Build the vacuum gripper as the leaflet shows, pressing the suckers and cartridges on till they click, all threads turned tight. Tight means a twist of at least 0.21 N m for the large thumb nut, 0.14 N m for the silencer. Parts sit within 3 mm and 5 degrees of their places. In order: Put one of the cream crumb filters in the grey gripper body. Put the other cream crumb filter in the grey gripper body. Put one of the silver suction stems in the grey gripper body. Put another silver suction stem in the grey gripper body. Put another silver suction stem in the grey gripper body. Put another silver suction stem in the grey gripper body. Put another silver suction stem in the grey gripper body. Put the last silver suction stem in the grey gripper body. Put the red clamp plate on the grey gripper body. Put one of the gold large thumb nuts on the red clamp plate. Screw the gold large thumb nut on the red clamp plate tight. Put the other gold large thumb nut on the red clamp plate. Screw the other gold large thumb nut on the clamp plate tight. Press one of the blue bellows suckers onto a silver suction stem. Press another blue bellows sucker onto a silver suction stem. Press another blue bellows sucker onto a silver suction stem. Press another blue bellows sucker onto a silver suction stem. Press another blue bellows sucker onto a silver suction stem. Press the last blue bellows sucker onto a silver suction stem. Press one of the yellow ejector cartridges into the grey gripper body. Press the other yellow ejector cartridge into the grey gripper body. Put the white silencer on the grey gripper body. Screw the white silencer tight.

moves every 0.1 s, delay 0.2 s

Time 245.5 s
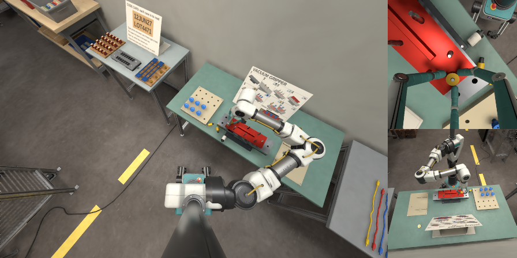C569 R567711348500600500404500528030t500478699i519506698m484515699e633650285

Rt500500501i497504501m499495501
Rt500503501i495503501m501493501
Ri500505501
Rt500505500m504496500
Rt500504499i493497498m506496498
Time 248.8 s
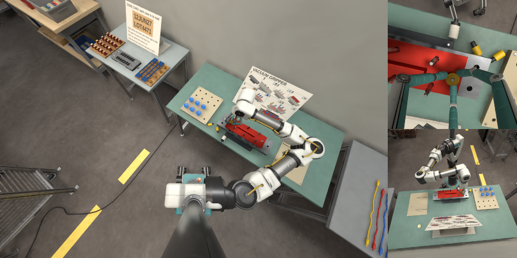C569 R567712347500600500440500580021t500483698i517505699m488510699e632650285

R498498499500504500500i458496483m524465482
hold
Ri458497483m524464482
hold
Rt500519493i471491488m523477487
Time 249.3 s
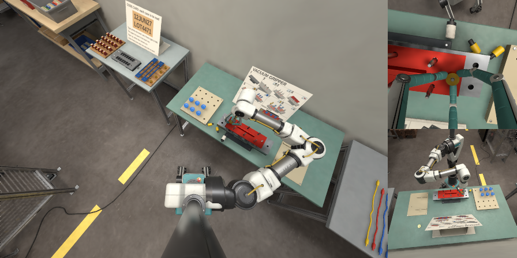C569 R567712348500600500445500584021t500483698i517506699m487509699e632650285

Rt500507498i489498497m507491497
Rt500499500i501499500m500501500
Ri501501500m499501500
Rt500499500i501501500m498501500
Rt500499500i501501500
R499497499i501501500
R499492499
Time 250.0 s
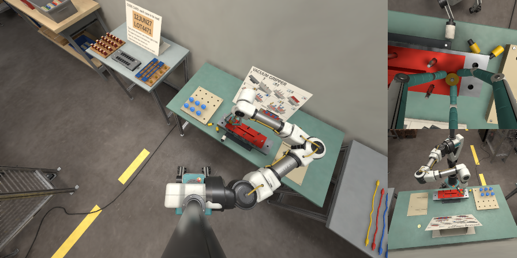C569 R567712348500600500446500584026t500480698i519507699m485511699e633650285

R499484499
R499474499
R499466499t500501500m499500500
R499459499t500500501i500502500m497501500
R499455499t500499501m496500500
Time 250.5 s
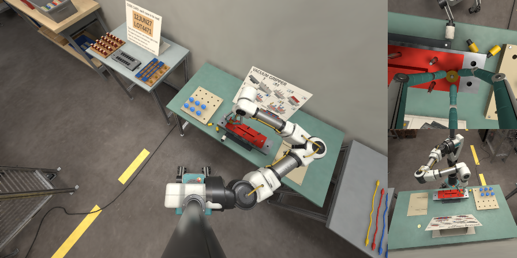C569 R567706348500600500446500584027t500479698i519508699m484511699e632648285

R499460499t500498501i500503500m497500500
R499468499
R499481499
Rt500499500
hold
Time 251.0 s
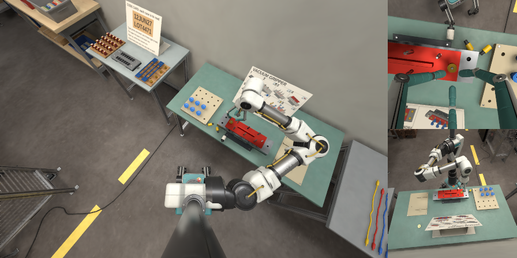C569 R567692348500600500446500584031t500478699i519511699m481511699e631643287

R499498499
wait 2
B501500497
B504502486
B509504472
B514507457
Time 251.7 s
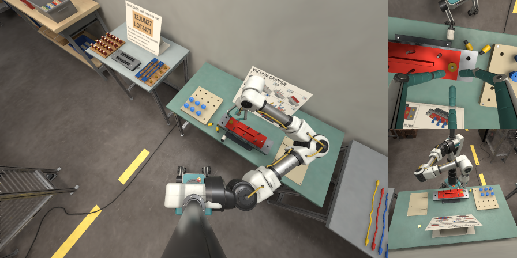C569 R567690348500600500446500584032t500477699i519511699m481511699e631642287

B518508445
B521509435
B523509428
B524510424
B524510425
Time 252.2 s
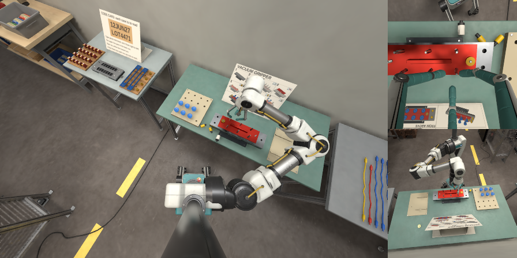C569 R567690348500600500446500584032t500477699i519511699m481511699e631642287

B523510429
B521509436
B517507446
B513505459
B508504474
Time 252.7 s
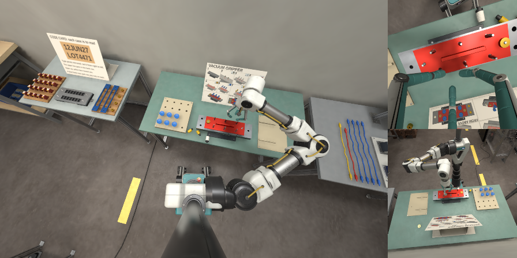C569 R567690348500600500446500584032t500477699i519511699m481511699e631643287

B504502488
hold
hold
hold
R503494501500499500500t500497500i503502500m497502500
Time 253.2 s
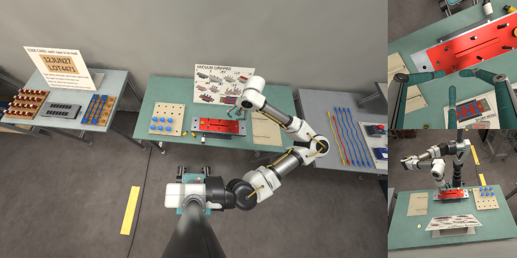C569 R567690348500600500446500584032t500477699i519511699m481511699e631643287

R509490505500498500500t500494500i505503500m495503500
R521491513501495500500t500495500
R532497520502492499500
R543505527502489499500
R550512532502487499500
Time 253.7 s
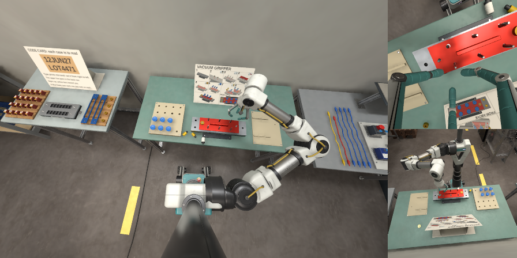C569 R570688349500600500444500583042t500472699i524514699m476514699e631642286

R553517535502487499500
R554520536502487499500
R554522536503487498500e502509498
R553524536503487498500e500507501
R552525537503487498500
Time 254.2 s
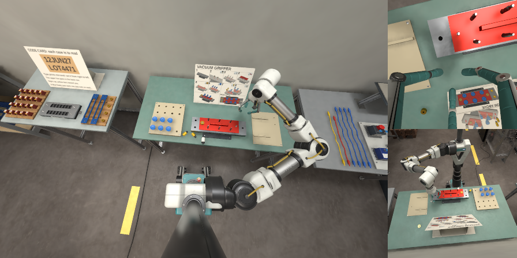C569 R589693362499600502431498573043t500472699i524514699m476514699e633646284

R551526537503488498500
R549527538503488498500
R548528539503488498500
R546528540502489498500
R545529541502489498500
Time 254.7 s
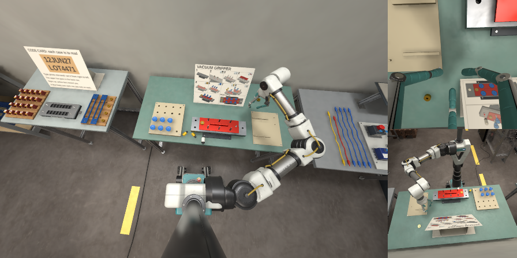C569 R611704378500600505420497560043t500472699i524514699m476514699e632649286

R543530543502490498500
R540531544503490498500
R534530544503492498500
R527528542502494498500
R518523535502496498500
